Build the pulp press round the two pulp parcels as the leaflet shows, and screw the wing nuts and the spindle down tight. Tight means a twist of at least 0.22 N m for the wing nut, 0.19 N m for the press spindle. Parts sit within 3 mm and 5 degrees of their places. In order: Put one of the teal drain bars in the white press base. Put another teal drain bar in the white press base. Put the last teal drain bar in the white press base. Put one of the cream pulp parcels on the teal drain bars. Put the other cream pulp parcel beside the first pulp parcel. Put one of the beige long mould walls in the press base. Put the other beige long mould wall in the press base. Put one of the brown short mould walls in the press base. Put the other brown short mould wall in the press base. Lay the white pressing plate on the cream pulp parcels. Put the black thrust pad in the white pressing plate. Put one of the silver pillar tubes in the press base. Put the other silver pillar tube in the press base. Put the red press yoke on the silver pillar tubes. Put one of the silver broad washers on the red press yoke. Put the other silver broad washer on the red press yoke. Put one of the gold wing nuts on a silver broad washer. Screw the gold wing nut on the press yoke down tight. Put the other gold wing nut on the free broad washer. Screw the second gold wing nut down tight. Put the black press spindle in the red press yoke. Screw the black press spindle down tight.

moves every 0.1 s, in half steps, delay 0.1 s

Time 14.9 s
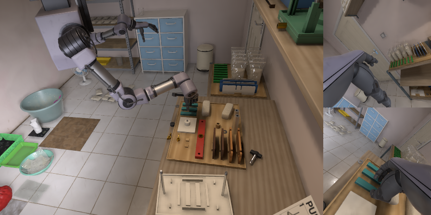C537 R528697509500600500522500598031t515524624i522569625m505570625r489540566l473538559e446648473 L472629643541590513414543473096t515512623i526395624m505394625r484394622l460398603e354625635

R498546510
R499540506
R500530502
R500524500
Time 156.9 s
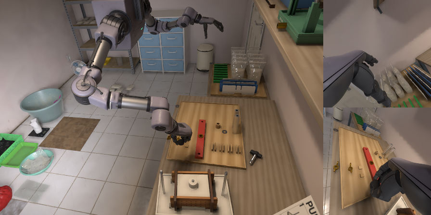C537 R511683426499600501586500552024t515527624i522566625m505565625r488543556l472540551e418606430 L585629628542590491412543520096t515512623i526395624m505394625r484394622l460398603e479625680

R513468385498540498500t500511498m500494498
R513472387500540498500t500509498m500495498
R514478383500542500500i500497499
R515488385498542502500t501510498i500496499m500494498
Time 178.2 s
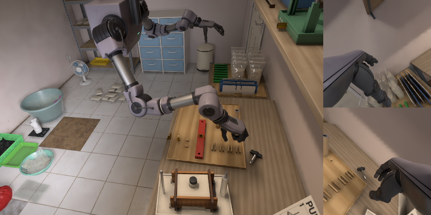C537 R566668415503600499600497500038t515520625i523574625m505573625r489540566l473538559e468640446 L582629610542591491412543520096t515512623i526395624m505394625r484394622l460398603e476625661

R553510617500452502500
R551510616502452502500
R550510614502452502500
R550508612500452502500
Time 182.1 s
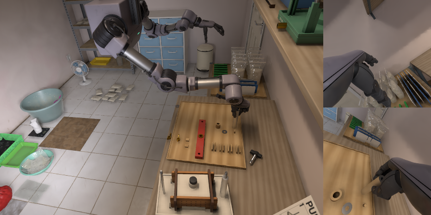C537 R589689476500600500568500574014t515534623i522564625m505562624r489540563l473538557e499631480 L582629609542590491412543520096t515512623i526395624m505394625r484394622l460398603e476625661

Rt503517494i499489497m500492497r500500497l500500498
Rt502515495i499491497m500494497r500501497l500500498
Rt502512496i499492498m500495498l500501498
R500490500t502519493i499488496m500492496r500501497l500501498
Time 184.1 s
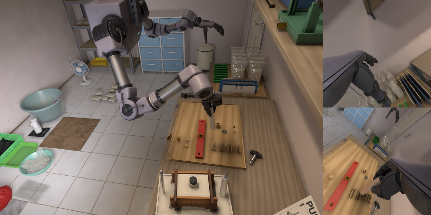C537 R544651438518598493539500592014t515533623i522563625m505561624r488543556l472540551e457636433 L582629609542590491412543520096t515512623i526395624m505394625r484394622l460398603e476625661

R420456436497482493500
R438464449499486496500
R454472462499490496500
R473484477
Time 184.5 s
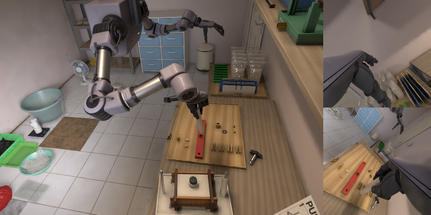C537 R528642425523597492528501596014t515533623i522563625m505561624r488543556l472540551e434609409 L582629609542590491412543520096t515512623i526395624m505394625r484394622l460398603e476625661

hold
hold
hold
R500498498 B498498501
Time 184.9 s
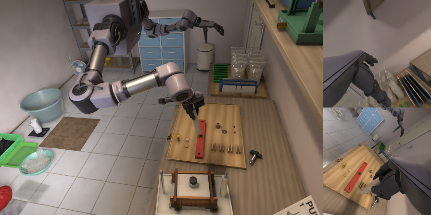C537 R525640422525597493526501597014t515533623i522563625m505561624r488543556l472540551e429598405 L582629610542590491412543520096t515512623i526395624m505394625r484394622l460398603e476625661

B494493503
B487484506
B480475509
B474467512
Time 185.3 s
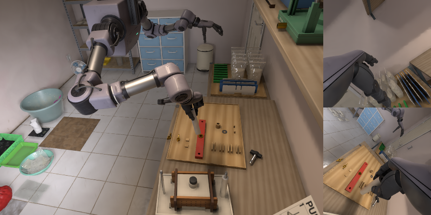C537 R523640421525597493525500597014t515533623i522563625m505561624r488543556l472540551e428598403 L578629609542590491412543519096t515512623i526395624m505394625r484394622l460398603e472625659

B469460514
B465454516
B462451518
B459447520
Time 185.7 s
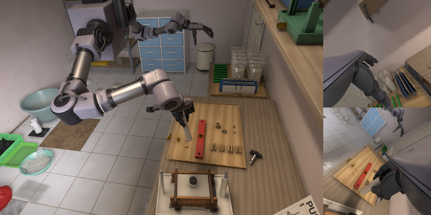C537 R512640411525597494521501598014t515533623i522563625m505561624r488543556l472540551e418598389 L560629601542591493411543515096t515512623i526395624m505394625r484394622l460398603e452625647

B458446520
Rt506534484i498479492 B459446519
B460447519
B461450518
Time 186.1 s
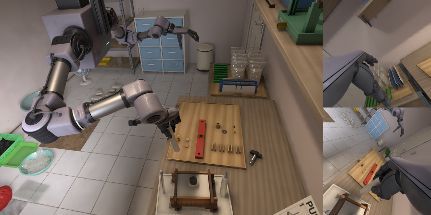C537 R498640396525597496515501599014t515533623i522563625m505561624r488543556l472540551e405598369 L534629589542590496410543510096t515512623i526395624m505394625r484394622l460398603e424625629

B465456517
B469461515
B475468512
B481475509
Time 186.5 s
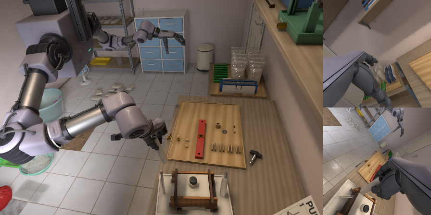C537 R486640383525597497510501599014t515533624i522564625m505561624r488543556l472540551e395598352 L513629577542591498410542505096t515512623i526395624m505394625r484394622l460398603e400625612

B487484506
B494493502
hold
hold
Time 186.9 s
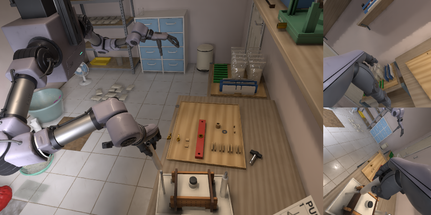C537 R482640378526597497508501600014t515533624i522564625m505561624r488543556l472540551e391598344 L505629572543590499410543504096t515512623i526395624m505394625r484394622l460398603e392625604

hold
hold
hold
hold
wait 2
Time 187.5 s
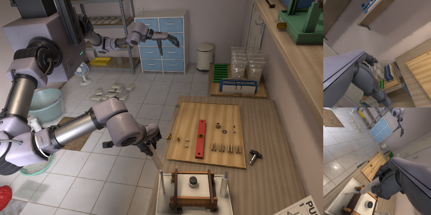C537 R482640378526597497509500600014t515533624i522564625m505561624r488543556l472540551e391598345 L505629572543590498410543504096t515512623i526395624m505394625r484394622l460398603e392625605

hold
R498510498502500498500
R499522496504500499500
R499526496507500497500
R498524498
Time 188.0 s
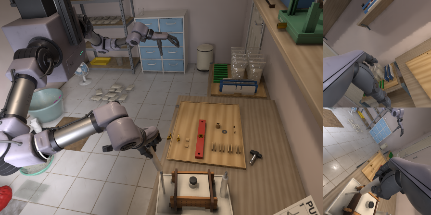C537 R482643378526596499509498600014t515533624i522564625m505561624r488543556l472540551e390598345 L505629572543590498410543504096t515512623i526395624m505394625r484394622l460398603e392625605

R498518498502500498500
R500512500
R504506499
R511502498500500502500
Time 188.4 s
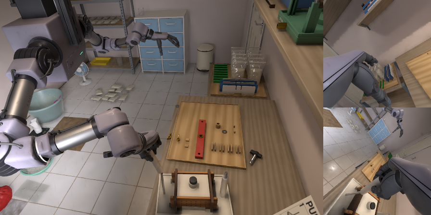C537 R482647377527596501508496600014t515533624i522564625m505561624r488543556l472540551e389599345 L505629572543590498410543504096t515512623i526395624m505394625r484394622l460398603e392625605

R519498497502500513500
R525498496502500525500
R531498499503500531500
R526500500501500529500
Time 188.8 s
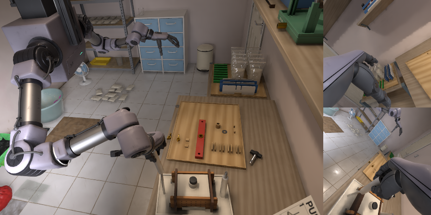C537 R485647377516599503509496600014t516533624i522564625m505561624r488543556l472540551e397613352 L505629573543590499410543504096t515512623i526395624m505394625r484394622l460398603e392625604

R518502499500500522500
R512502500500500514500
R506500499499500508500
hold
